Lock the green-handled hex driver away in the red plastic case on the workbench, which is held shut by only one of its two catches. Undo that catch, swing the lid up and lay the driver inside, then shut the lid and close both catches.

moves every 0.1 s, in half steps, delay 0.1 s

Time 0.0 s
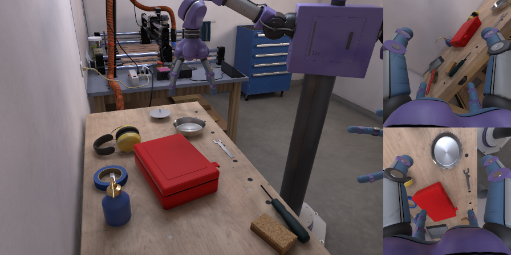C528 R505592507500600500575500434195t500390679i609500679m500609679r391500679 L633604411400507502502500600196t500610679i610500679m500390679r390500679

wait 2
R501502498498498499500
R503502497498496499500
R505504493497492497500
R508506490495490496500
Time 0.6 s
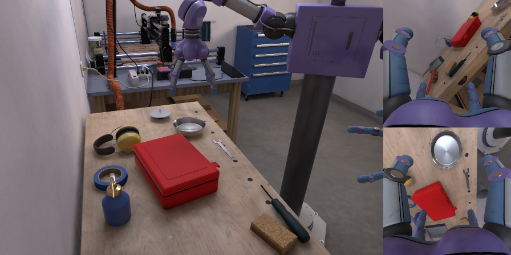C528 R506592507501600499576499435195t500390679i609500679m500609679r391500679 L633604411400507502502500600196t500610679i610500679m500390679r390500679

R510510489493486495500
R511510487492484497500
R515510482491480497500
R518512479488478493500
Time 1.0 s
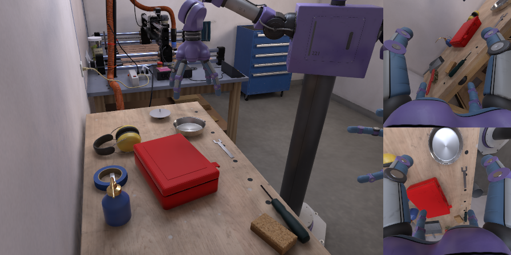C528 R508594504504600495583494444195t500390679i609500679m500609679r391500679 L633604411400507502502500600196t500610679i610500679m500390679r390500679

R519514477486476493500
R520514475485472494500
R523512472483470494500
R526512469479470492500
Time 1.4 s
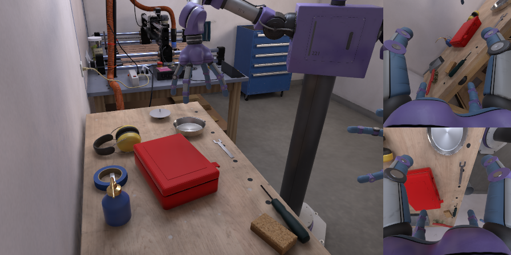C528 R513597499510598486591485462195t500390679i609500679m500609679r391500679 L633604411400507502502500600196t500610679i610500679m500390679r390500679

R529512468477468494500
R531510467474466495500
R533508463472466496500
R534506461469466497500
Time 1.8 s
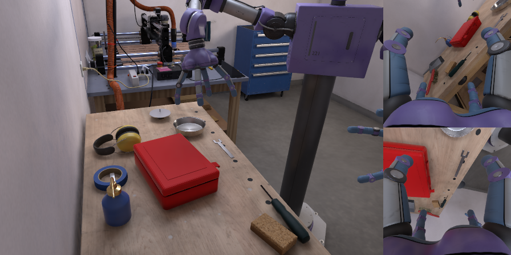C528 R519599491520594473597477489195t500390679i609500679m500609679r391500679 L633604411400507502502500600196t500610679i610500679m500390679r390500679

R534504459468464499500
R535500457466464500500
R536498456463466501500
R536494454459466502500
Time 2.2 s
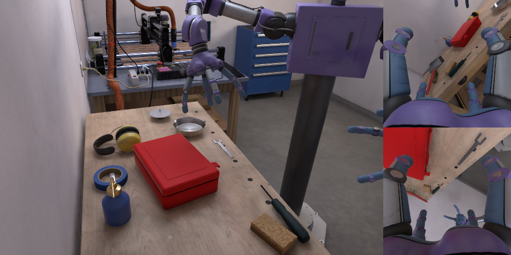C528 R527599482529586458595478520195t500390679i609500679m500609679r391500679 L633604411400507502502500600196t500610679i610500679m500390679r390500679

R536490454456468503500
R534486455455470507500
R532482454454474509500
R530478453453476511500
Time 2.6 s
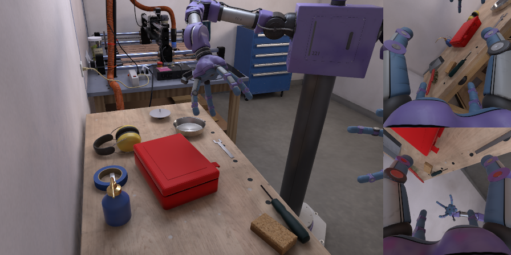C528 R535596472537572441588493547195t500390679i609500679m500609679r391500679 L633604411400507502502500600196t500610679i610500679m500390679r390500679

R527476457451478512500
R522472459450482515500
R517468459449486517500
R515468461450490520500
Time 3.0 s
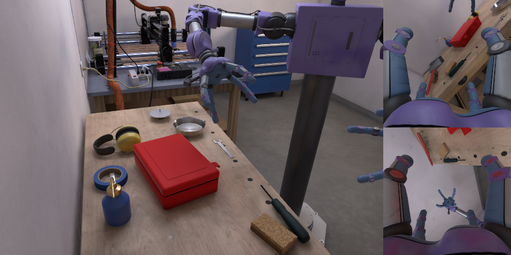C528 R540590463541552425579521558195t500390679i609500679m500609679r391500679 L633604411400507502502500600196t500610679i610500679m500390679r390500679

R509468463452496521500
R502466467453500523500
R496466471454504526500
R492468476456508526500
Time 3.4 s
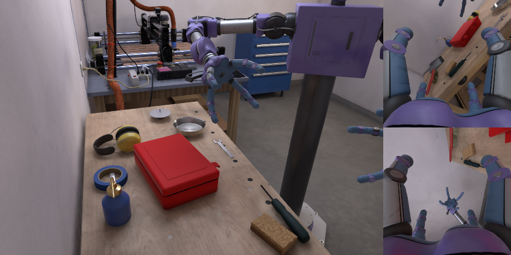C528 R541582454537530412570553547195t500390679i609500679m500609679r391500679 L633604411400507502502500600196t500610679i610500679m500390679r390500679

R489472479461512526500
R483474483464514529500
R477476487467518531500
R474480490472520530500
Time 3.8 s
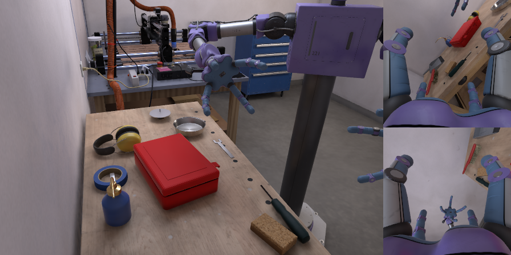C528 R537574449522509403557580520195t500390679i609500679m500609679r391500679 L633604411400507502502500600196t500610679i610500679m500390679r390500679

R472484494476524530500
R467490496480526531500
R467494498484528532500
R466500500489528530500
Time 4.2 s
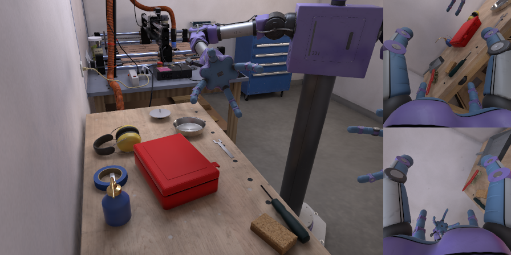C528 R531571449506498400541591501195t500390679i609500679m500609679r391500679 L633604411400507502502500600196t500610679i610500679m500390679r390500679

R467506503493530531500
R467510507499530532500
R468514512502528530500
R467518514506528530500
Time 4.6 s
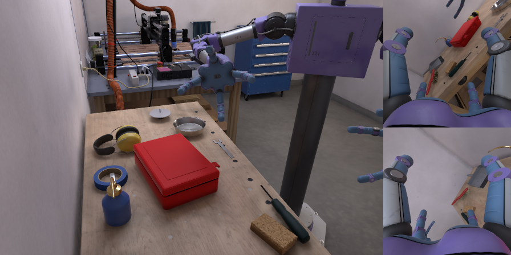C528 R523572450486494401518598492195t500390679i609500679m500609679r391500679 L633604411400507502502500600196t500610679i610500679m500390679r390500679

R471522515509528527500
R475524514512526526500
R477528517516524525500
R479530518519522524500
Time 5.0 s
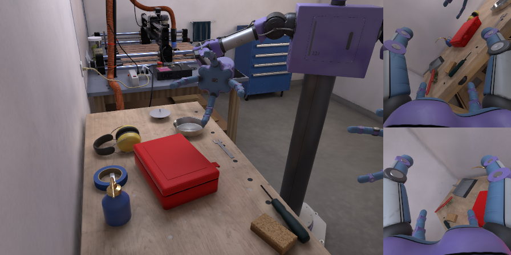C528 R516578453468497405497600497195t500390679i609500679m500609679r391500679 L633604411400507502502500600196t500610679i610500679m500390679r390500679

R482530519520518522500
R485532518520518520500
R487532519523516519500
R491532518523514517500
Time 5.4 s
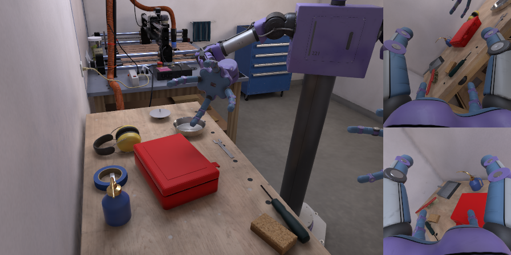C528 R512585458454506411480597516195t500390679i609500679m500609679r391500679 L633604411400507502502500600196t500610679i610500679m500390679r390500679

R493532519523512517500
R493532519522510515500
R496530518523508513500
R498528516523506513500
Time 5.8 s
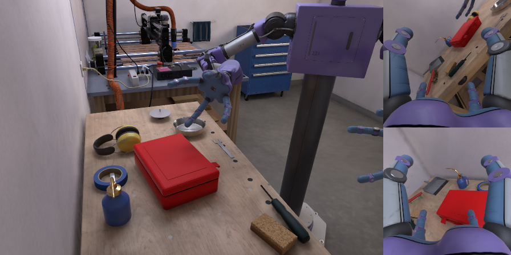C528 R510592461448513416472590532195t500390679i609500679m500609679r391500679 L633604411400507502502500600196t500610679i610500679m500390679r390500679

R499526515521506512500
R499524515519506511500
R501520513518504509500
R502520511517502506500
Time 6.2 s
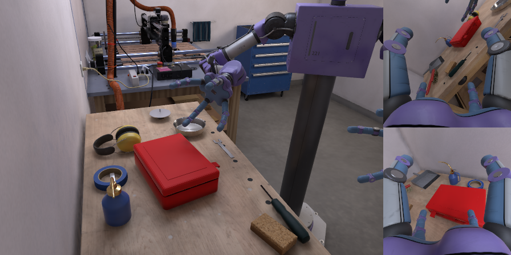C528 R510597465443521421465582546195t500390679i609500679m500609679r391500679 L633604411400507502502500600196t500610679i610500679m500390679r390500679

R500518511515502506500
R501516509512502507500
R504512508509500505500
R502508505508500503500
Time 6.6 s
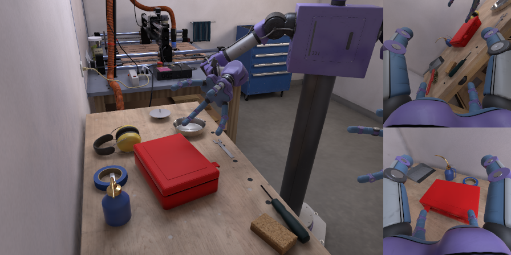C528 R510601467441526424462575555195t500390679i609500679m500609679r391500679 L633604411400507502502500600196t500610679i610500679m500390679r390500679

R500506504506500502500
R501504503504500501500
hold
hold
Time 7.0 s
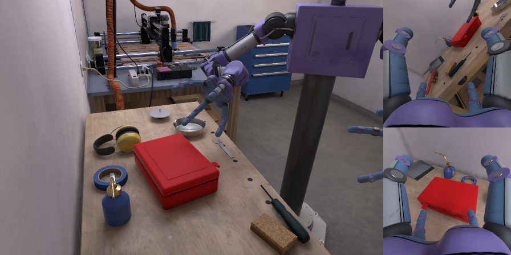C528 R511602468440528425461572557195t500390679i609500679m500609679r391500679 L633604411400507502502500600196t500610679i610500679m500390679r390500679

R497504501503502499500t500501500i499500500m500499500r501500500
R490522511512506496500t500512500i488500500m500488500r512500500
R479542522522512491500
R473552526529514490500t500510499i489500499m500489499r511500499
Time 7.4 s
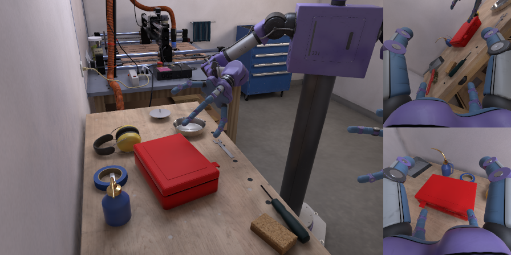C528 R509606470439533428464569563185t500398679i602500680m500602680r398500680 L633604411400507502502500600196t500610679i610500679m500390679r390500679

R473554528530516488500t500506499i490500499m500490499r510500499
R473554528530516488500t500505500i489500500m500489500r511500500
R473552528530516488500t500506500i488500500m500488500r512500500
R473554528530514488500t500507500i487500500m500487500r513500500
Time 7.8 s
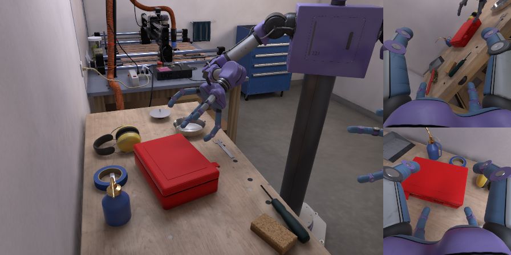C528 R503618476436553444477556580162t500407679i589500679m500589679r411500679 L633604411400507502502500600196t500610679i610500679m500390679r390500679

R473550526528514489500t500508500i488500500m500488500r512500500
R483530517517510494500t500508500i488500500m500488500r512500500
R495510507507504498500t500509500i488500500m500488500r512500500
R499500502t500509500i488500500m500488500r512500500
